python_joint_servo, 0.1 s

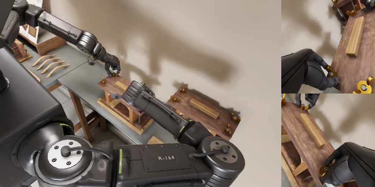R joints 77 45 -94 131 40 -70 70, 430 -64 156, 0 1 -100, 91 41 0, 8, tips 7 24 104, 14 54 105, 5 36 61, -8 34 54, -18 33 49. L joints 103 57 -122 120 59 -38 44, 487 166 155, 0 0 -100, -83 56 1, 9, tips 18 -25 105, 12 -56 105, 6 -36 62, -8 -34 55, -17 -33 49. Torso joints 755. Base. Camera 66 -385 761, 51 44 -74, 68 -73 3
right.servo_j([1.346, 0.782, -1.641, 2.286, 0.698, -1.229, 1.222])
right.gripper.move(0.008)
right.move_thumb(0.007, 0.024, 0.104)
right.move_index(0.014, 0.054, 0.105)
right.move_middle(0.005, 0.036, 0.061)
right.move_ring(-0.008, 0.034, 0.054)
right.move_little(-0.018, 0.033, 0.049)
left.servo_j([1.803, 0.989, -2.134, 2.086, 1.031, -0.657, 0.769])
left.gripper.move(0.009)
left.move_thumb(0.018, -0.025, 0.105)
left.move_index(0.012, -0.056, 0.105)
left.move_middle(0.006, -0.036, 0.062)
left.move_ring(-0.008, -0.034, 0.055)
left.move_little(-0.017, -0.033, 0.049)
torso.move(0.755)
base.move(0.000, 0.000, 0.000)

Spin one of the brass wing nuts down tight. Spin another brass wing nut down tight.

right.servo_j([1.429, 0.858, -1.704, 2.231, 0.910, -0.931, 0.786])
right.gripper.move(0.027)
right.move_thumb(0.012, 0.010, 0.105)
right.move_index(0.012, 0.069, 0.106)
right.move_middle(0.005, 0.036, 0.062)
right.move_ring(-0.008, 0.033, 0.055)
right.move_little(-0.017, 0.033, 0.049)
left.servo_j([1.724, 0.958, -2.037, 2.167, 0.790, -0.953, 1.277])
left.gripper.move(0.024)
left.move_thumb(0.013, -0.012, 0.105)
left.move_index(0.012, -0.067, 0.105)
left.move_middle(0.006, -0.036, 0.061)
left.move_ring(-0.008, -0.033, 0.056)
left.move_little(-0.017, -0.033, 0.050)
